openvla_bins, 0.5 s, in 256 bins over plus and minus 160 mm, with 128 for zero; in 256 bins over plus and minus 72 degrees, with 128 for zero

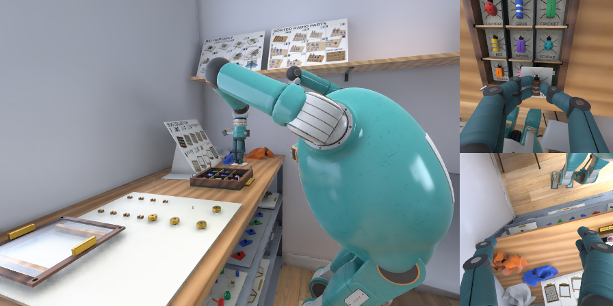R 324 -165 1173, 3 98 17, -52 17 -84, 126, tips 0 -75 146, 12 74 147, -12 74 147. L 43 28 1012, -2 100 8, 36 -6 93, 9, tips 0 13 145, 12 -13 146, -12 -13 146. Base. Camera 299, -3 -98 -17

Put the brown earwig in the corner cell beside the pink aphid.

128 128 128 128 128 128 255 128 128 128 128 128 128 128 128 128 132 143 140 128 128 128 0 128 128 128 128 128 128 128 128 128 128 128 128
